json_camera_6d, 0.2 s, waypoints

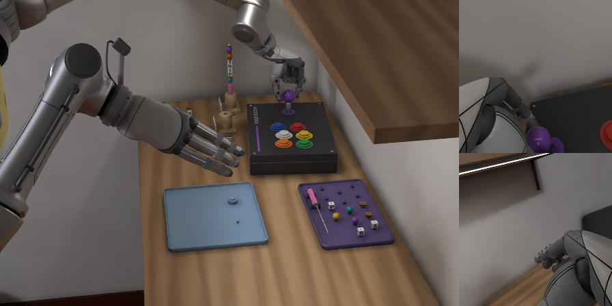R -34 -15 1219, 58 34 74, 68 31 -67, 104, tips 9 -10 133, 25 112 135, 7 113 135, -11 113 131. L 155 -153 2009, 2 89 46, -88 24 -41, 19, tips 15 -26 134, 16 -75 136, 7 -47 71, -11 -45 63. Base. Camera 1680, -2 -88 -47
{"right": {"position": [-0.034, -0.015, 1.219], "rotation": [0.458, -0.888, 0.046, 0.676, 0.314, -0.666], "gripper": 0.104, "thumb": [0.009, -0.010, 0.133], "index": [0.025, 0.112, 0.135], "middle": [0.007, 0.113, 0.135], "ring": [-0.011, 0.113, 0.131]}, "left": {"position": [0.155, -0.153, 2.009], "rotation": [0.477, 0.392, -0.787, -0.879, 0.238, -0.414], "gripper": 0.019, "thumb": [0.015, -0.026, 0.134], "index": [0.016, -0.075, 0.136], "middle": [0.007, -0.047, 0.071], "ring": [-0.011, -0.045, 0.063]}, "base": [0.000, 0.000, 0.000]}

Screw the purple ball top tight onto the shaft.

{"right": {"position": [-0.034, -0.015, 1.218], "rotation": [0.457, -0.888, 0.044, 0.677, 0.315, -0.665], "gripper": 0.104, "thumb": [0.009, -0.010, 0.133], "index": [0.025, 0.112, 0.135], "middle": [0.007, 0.113, 0.135], "ring": [-0.011, 0.113, 0.131]}, "left": {"position": [0.156, -0.154, 2.009], "rotation": [0.835, 0.236, -0.497, -0.549, 0.400, -0.734], "gripper": 0.024, "thumb": [0.014, -0.023, 0.134], "index": [0.016, -0.080, 0.136], "middle": [0.007, -0.047, 0.071], "ring": [-0.011, -0.045, 0.063]}, "base": [0.000, 0.000, 0.000]}
